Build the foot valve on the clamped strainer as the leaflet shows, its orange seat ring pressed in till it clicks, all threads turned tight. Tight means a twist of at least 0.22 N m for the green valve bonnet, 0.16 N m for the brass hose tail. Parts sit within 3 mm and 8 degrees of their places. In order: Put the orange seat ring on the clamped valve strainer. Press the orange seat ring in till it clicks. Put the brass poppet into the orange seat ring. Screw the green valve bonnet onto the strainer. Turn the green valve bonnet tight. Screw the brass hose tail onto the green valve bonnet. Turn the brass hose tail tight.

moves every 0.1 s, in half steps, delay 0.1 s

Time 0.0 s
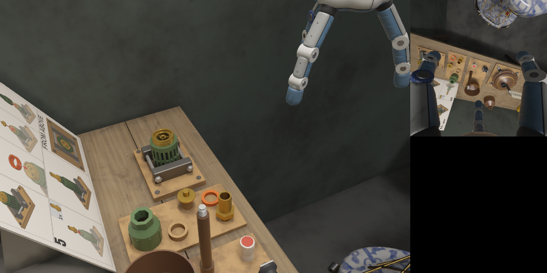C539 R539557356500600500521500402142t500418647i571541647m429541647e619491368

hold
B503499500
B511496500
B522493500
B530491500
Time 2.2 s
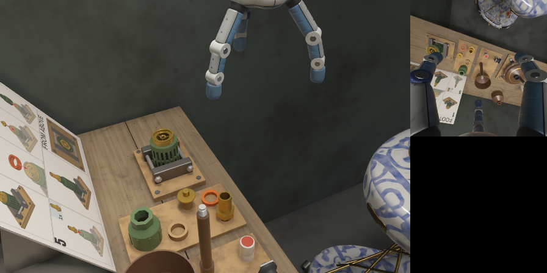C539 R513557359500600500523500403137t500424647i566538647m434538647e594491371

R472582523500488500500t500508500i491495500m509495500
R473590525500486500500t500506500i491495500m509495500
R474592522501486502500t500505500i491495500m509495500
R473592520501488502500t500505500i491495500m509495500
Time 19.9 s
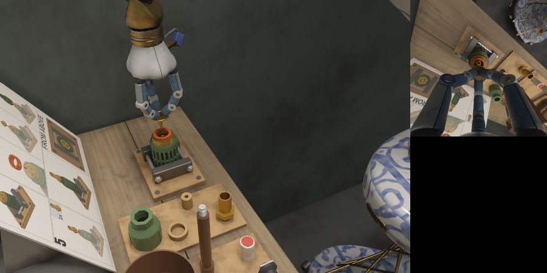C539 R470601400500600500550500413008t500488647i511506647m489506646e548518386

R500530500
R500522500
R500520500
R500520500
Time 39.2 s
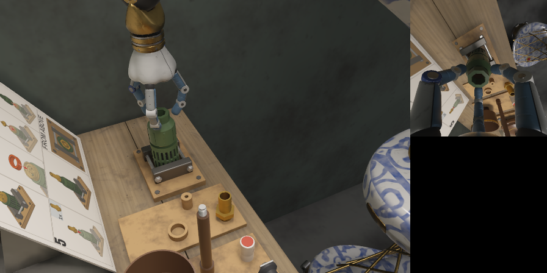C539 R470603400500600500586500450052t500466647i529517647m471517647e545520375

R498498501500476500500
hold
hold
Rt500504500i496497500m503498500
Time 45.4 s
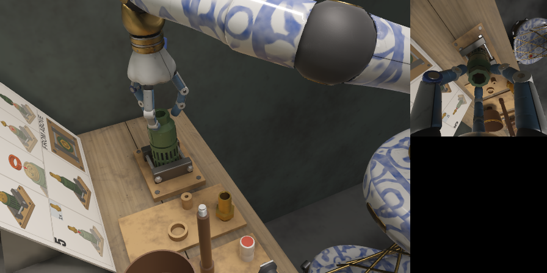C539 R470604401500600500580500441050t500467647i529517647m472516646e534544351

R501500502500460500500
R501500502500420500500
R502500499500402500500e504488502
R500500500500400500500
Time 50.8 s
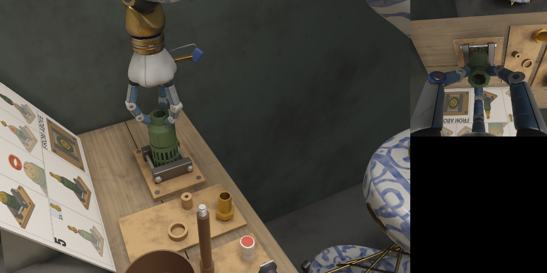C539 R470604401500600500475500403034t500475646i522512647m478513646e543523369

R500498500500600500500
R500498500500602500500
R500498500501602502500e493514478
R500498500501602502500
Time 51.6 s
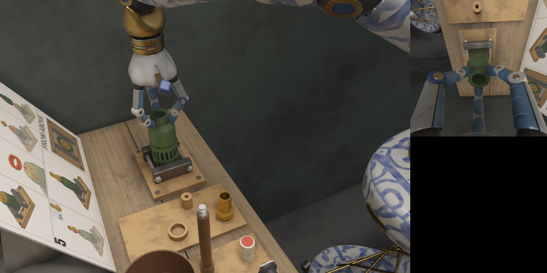C539 R470604400500600500403500525034t500475646i522512647m478513646e540528361

R500498500501600502500
R500498500500602500500
R500498500500600500500e493518486
R500498500501602502500
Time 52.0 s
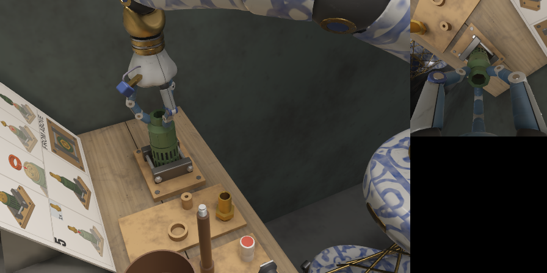C539 R470604400500600500448500586034t500475646i522512647m478512646e539531358

R500498500501600502500
R500498500500600500500e492518488
R501498502500602500500
R501498502500600500500
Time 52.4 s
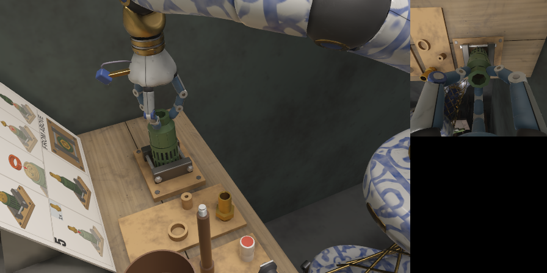C539 R470605400500600500523500597034t500475646i522512647m478512646e537535355

R500498500500602500500e493518490
R500498500500600500500
R501498502500600500500
R501498502500600500500e494518492
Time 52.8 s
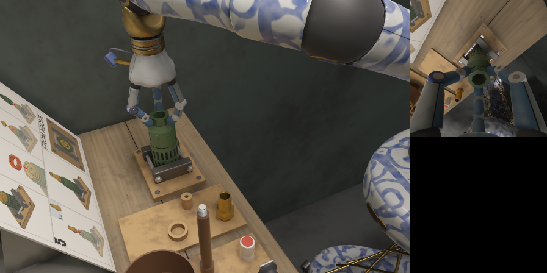C539 R470605400500600500585500553034t500475646i522512647m478513646e536539353

R501498502500584500500
R500498500500568500500
R501498502500562500500i478490489m517488491
R501498502500560500500
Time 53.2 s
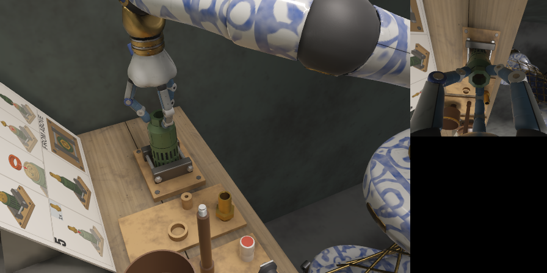C539 R470605400500600500600500495034t500475646i523510647m480515646e535542351

R500498500500558500500i476495489m515484490
R502498499500556500500i475498490m514480490e497514495
R502498499500538500500t500514494i474501490m512478490
Ri474502490m512476490
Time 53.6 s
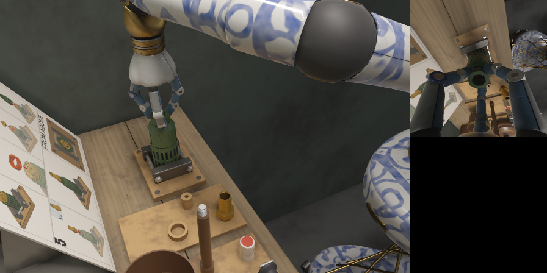C539 R470605401500600500589500454033t500476646i523505646m482519646e534544351

Ri474503490m511476490
Ri473504489m511475489
Rt500511496i478502492m510480492
Rt500504499i492500498m505493498
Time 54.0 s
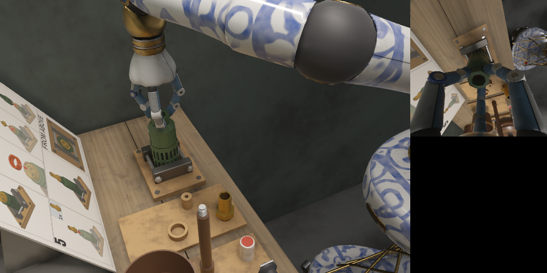C539 R470605401500600500588500453033t500476646i522506646m481518646e534544351

Rt500499500i501499500m501501500
Rt500499500i501500500m500501500
Rt500499500i501501500m498501500
Rt500498500i501502500
Rt500495500i504505500m495501500
Rt500492500i506508500m493500500
Rt500494500i504510500m493498500
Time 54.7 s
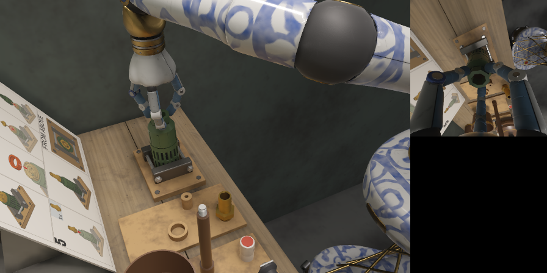C539 R470605401500600500588500452040t500472646i527507646m479520646e534544351

Rt500497500i501507500
Rm497498500
hold
hold
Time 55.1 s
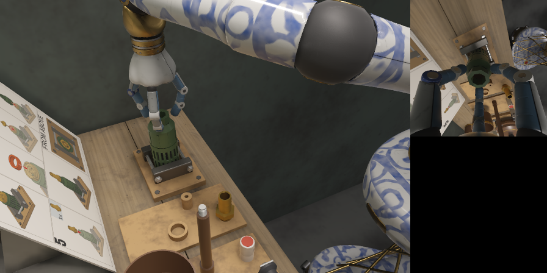C539 R470605401500600500588500452051t500466646i530516647m472518646e534544351

R500488500
R500478500500496500500t500502500i497499500m501498500
R503470498500478500500t500504500i495498500m503497500
R504468495500454500500t500504500
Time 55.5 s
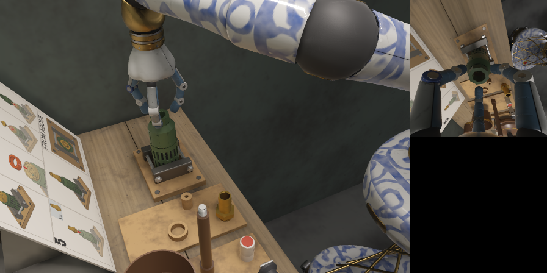C539 R470601401500600500590500456050t500467646i528516647m472517646e535543351

R509474489500426500500t500504500i496498500m504498500
R517482482502406499500t500504500i497498500m504498500e517474482
R521488477502400499500t500503499i495497498m504498499e518476476
R519492475500396500500t500501500i499499500m501500500e523470480
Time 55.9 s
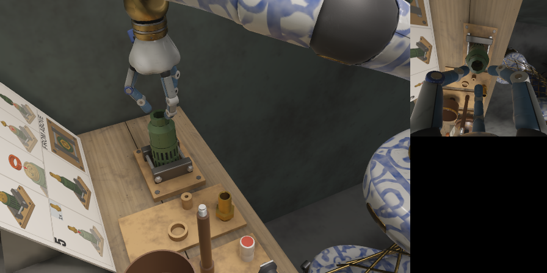C539 R473596397500600500599500514039t500472646i524514647m476514646e538537350

R521498477499398498500t500503499i495497499m504498499e525470483
R522498476501398497500t500509497i490494496m511494496e525470483
R521500474500396500500t500501500i499499500m501499500e526468485
R521502477500396500500t500498501i504502501m497501501
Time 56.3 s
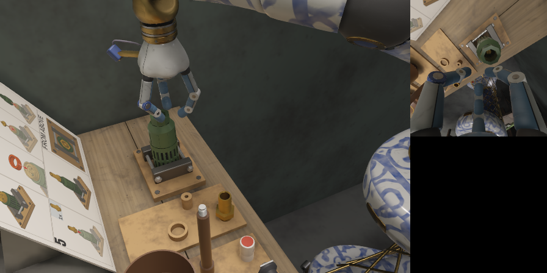C539 R478596392500600500559500581025t500478644i517509644m483510644e543531345

R521502477502398499500i507504503m494503503
R519502475502398499500
R521502477499398498500t500499501e526470499
R521504477499398498500e524472501
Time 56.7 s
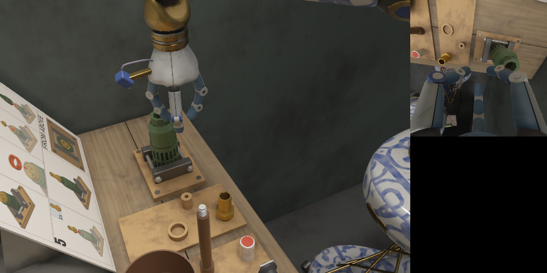C539 R482597386499600500484500599036t500474646i522513647m478513647e550522344

R521506477500396500500e528470506
R521506477500396500500e527468508
R521508477501396497500e527470511
R519508475501398497500e526472514
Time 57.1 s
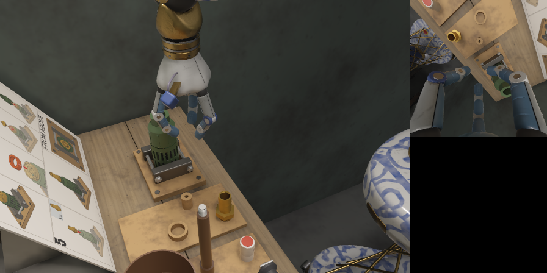C539 R487598381499600500417500556036t500474647i523513647m477513647e556516344

R519508475500398500500e526474514
R521508477500398500500
R521510477499398498500
R519510478499398498500
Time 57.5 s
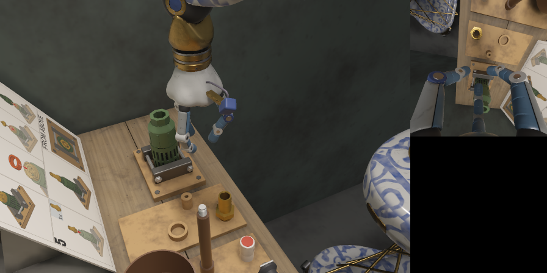C539 R492600376500600500402500481036t500474647i523513647m477513647e562509348

R519512478500398500500
R519514478500398500500e516484513
R519514478502396499500e515488512
R519514478502396499500e513488516
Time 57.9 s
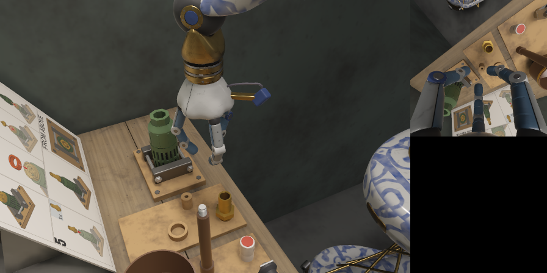C539 R496603371500600500445500416036t500474647i523513647m477513647e566505352

R518516481499398498500e511488517
R517518482499398498500
R517520482500398500500
R515520483500398500500
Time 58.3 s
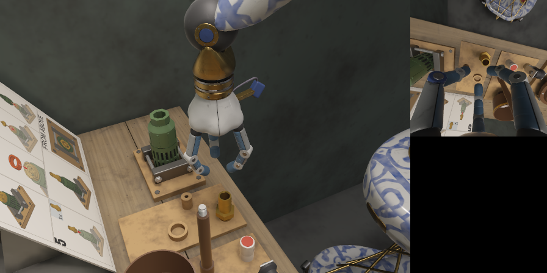C539 R500607366500600500521500402036t500474647i523513647m477513647e568503356

R513524484500398500500
R511526488500400500500
R507522493500416500500e494502509
R502518496500436500500e493504504
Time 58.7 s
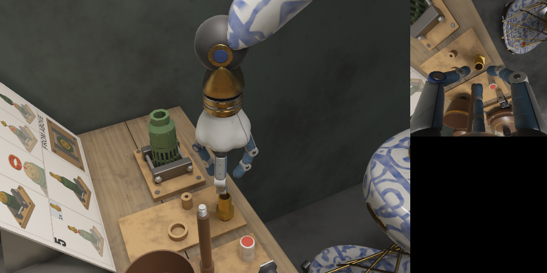C539 R503613363500600500583500445036t500474647i523513647m477513647e568502360

R501510497500464500500e495502503
R501502502500488500500e499500503
hold
R500500500
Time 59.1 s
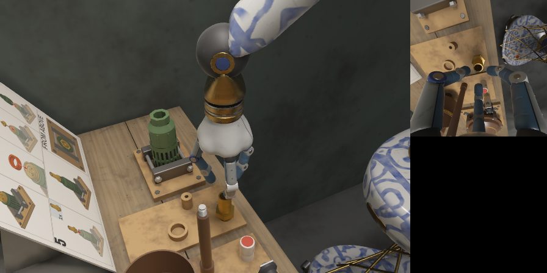C539 R503615363500600500594500466036t500474647i523513647m477513647e567502361

R500502500
R500510500
R500520500
R499532498
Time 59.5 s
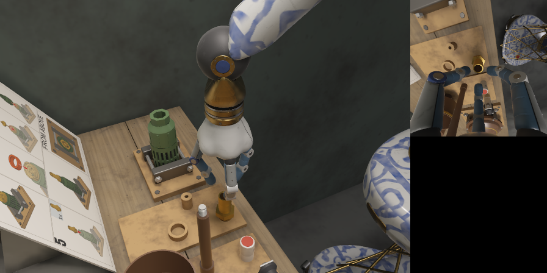C539 R503616363500600500594500465036t500474647i523513647m477513647e567503361

R499542498e475514509
R498540501e476514514
R499530503e482510509
R502522499e488508508
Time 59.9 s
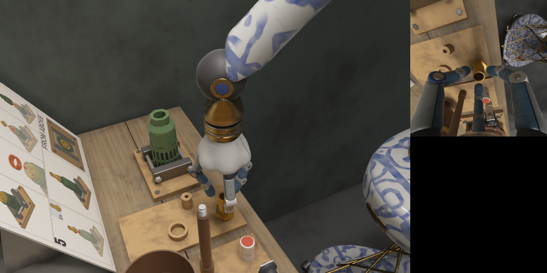C539 R502625363500600500594500465036t500474647i523513647m477513647e562505362

R500516500e491506508
hold
hold
hold
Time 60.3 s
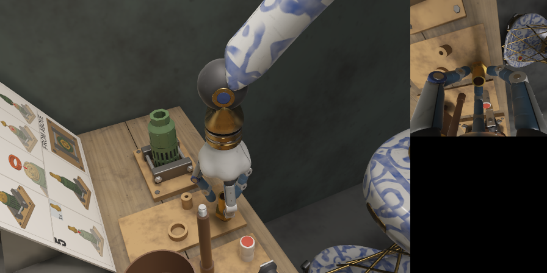C539 R503627363500600500594500465036t500474647i523513647m477513647e560507363

R500500500t500506500i495498500m505497500
hold
Rt500506500i495498500m505497500
Rt500506500i495497500m505497500
Rt500506500i495497500m505497500
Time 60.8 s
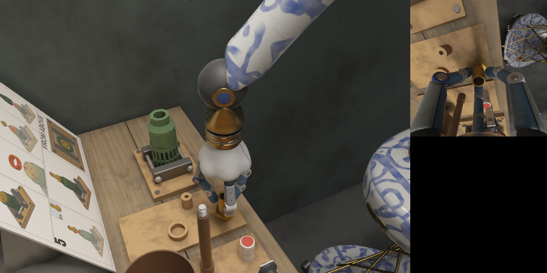C539 R503627363500600500594500465026t500479647i519511647m482510647e560507363

Rt500506500i495497500m505497500
Rt500502499i499499499m502499499
Rt500506497i493495496m507496496
Rt500510495i487492493m512493493
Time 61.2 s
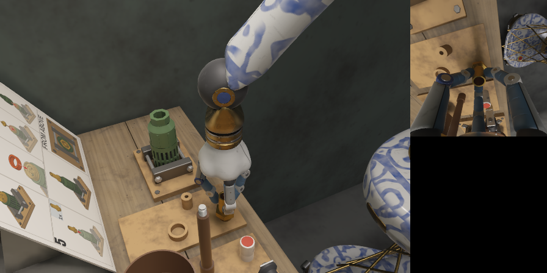C539 R502627363500600500594500465020t500482648i516510647m485509647e560507363

Rt500514493i484490491m516491491
hold
hold
R500490500t500512494
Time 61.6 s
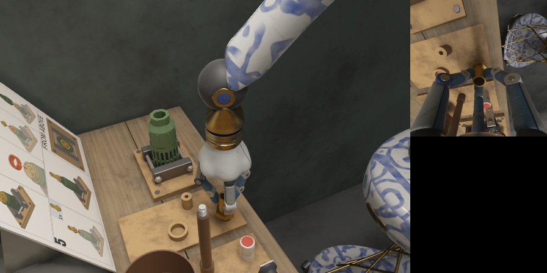C539 R503628363500600500594500465018t500484647i515509647m486508646e560507363

R500478500
R500466500
R499456503
R494448506500502500500
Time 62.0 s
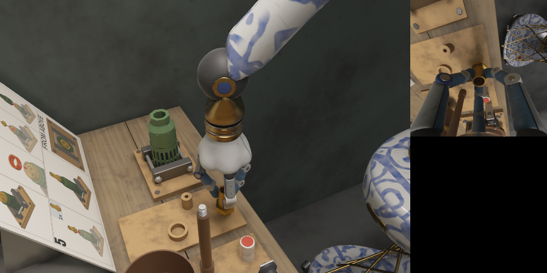C539 R502622363500600500594500465018t500484647i515509647m486508646e562505364

R489440512500506500500
R479432526499510498500
R468424538499510498500
R460424548500510500500
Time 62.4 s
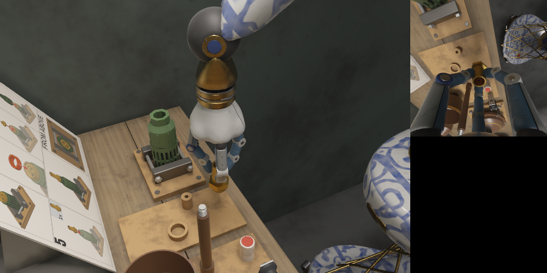C539 R499608367500600500592500460018t500484647i515509647m486508646e567502366

R457428550500512500500
R454432554500512500500
R451434559500512500500
R447442562500510500500
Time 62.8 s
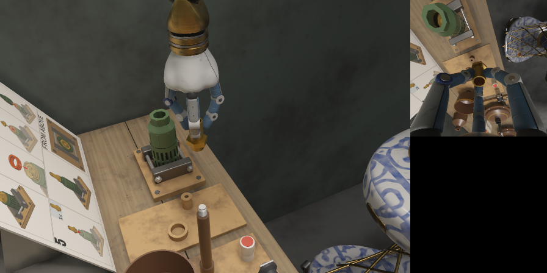C539 R489592379500600500588500452018t500484647i515509647m486508646e566502370

R446452563502510499500e457530514
R446466563502510499500e452538518
R451480559500510500500e453540524
R461500550501508502500
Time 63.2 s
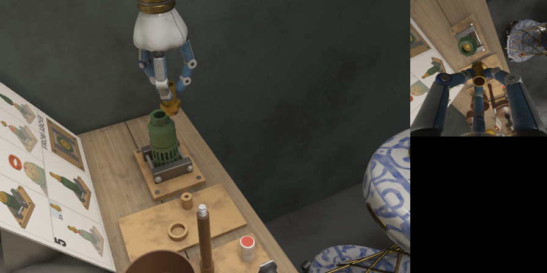C539 R477582393501600500584499446018t500484647i515509647m486508646e557509374

R469512537501506502500
R478514522
R487512513501502502500
R496506505
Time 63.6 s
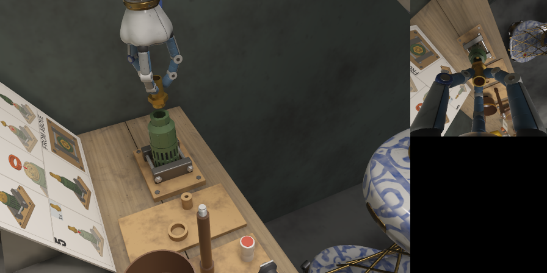C539 R471585400501600500582499442018t500484647i515509647m486508646e549516379

R499500503i484489491m514491492
hold
R500498500
R500500500
R500508500
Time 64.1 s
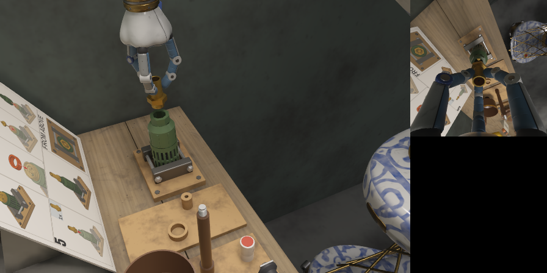C539 R470585400500600501582500442018t500484647i515509647m486508646e549516379

R500514500
R500518500
R500520500
R500518500
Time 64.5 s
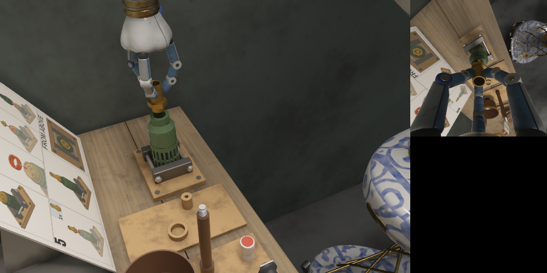C539 R470588400500600501582500442018t500484647i515509647m486508646e548517379

R501514502
R501512502
R500510500
hold
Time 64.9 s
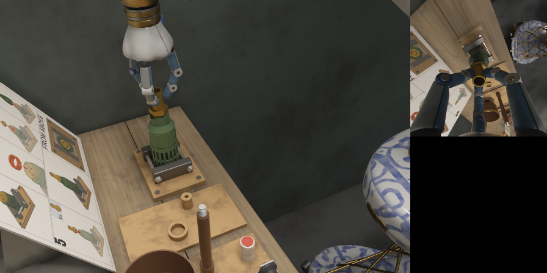C539 R470592400500600500582500442018t500484647i515509647m486508646e548517379

hold
R500504500498544501500
R500504500498588501500
R502504499500602500500
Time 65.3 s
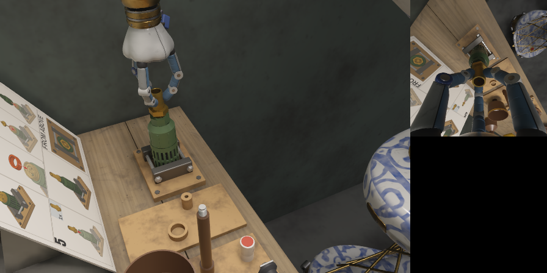C539 R470592400499600500566500425018t500484647i515509647m486508646e548517378

R502504499500602500500e493506478
R502504499500604500500
R502504499499604498500
R502504499499602498500
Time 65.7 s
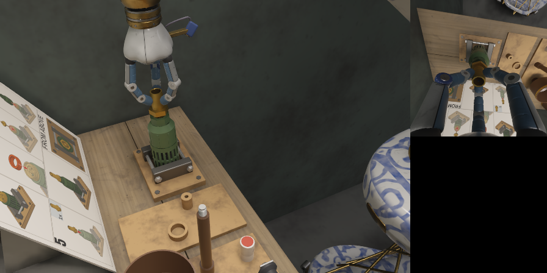C539 R470592400500600500494500400018t500483647i515508646m486508646e547518374

R502504499500602500500
R502504499500602500500e492510477
R501504497500602500500
R502504496500604500500
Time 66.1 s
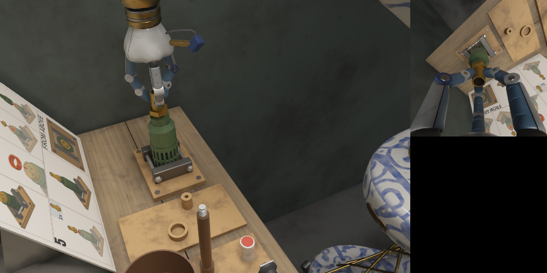C539 R470592400500600500425500433018t500483647i515509646m486508646e545520371

R502504496498602501500
R501504497500602500500
R501504497500604500500
R499502496500602500500e491514479
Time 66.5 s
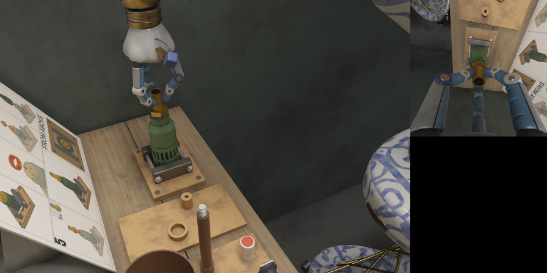C539 R470592401500600500400500505018t500483646i515509646m486508646e544522367

R499502496498604501500
R499504496498602501500
R499504496500602500500
R499502496500602500500e489518481
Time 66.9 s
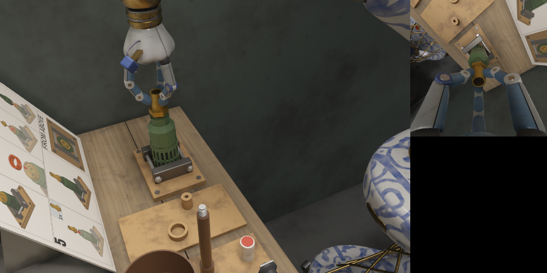C539 R470592401500600500433500575018t500483646i515509646m486508646e543524364

R498502497500602500500i485490491m513490493
R497502495500604500500
R498502497498602501500
R498504497498602501500
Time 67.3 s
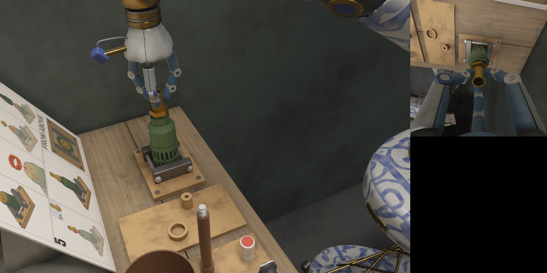C539 R470593400500600500505500600018t500483646i515509646m485508647e541527360

R498502497500604500500e491518482
R498502497500602500500
R498502497500602500500
R499502498500602500500
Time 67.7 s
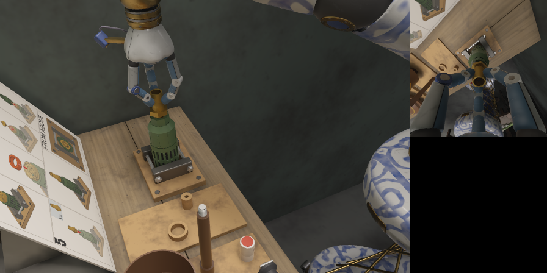C539 R470593400500600500574500567018t500484646i515509646m486508647e539530358

R497502499501602502500
R497502499501602502500e491522487
R499502498500600500500
R499502498500586500500
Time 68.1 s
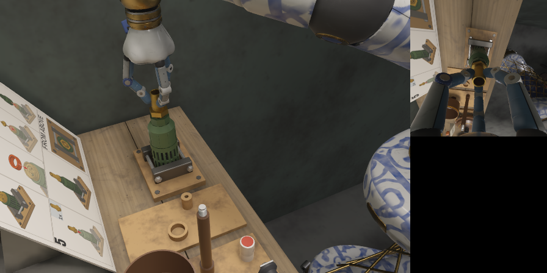C539 R470593400500600500600500495018t500484646i516509646m486508647e538534355

R500502500500570500500
R500502500500564500500e486530490
R500502500500544500500e483542485
hold
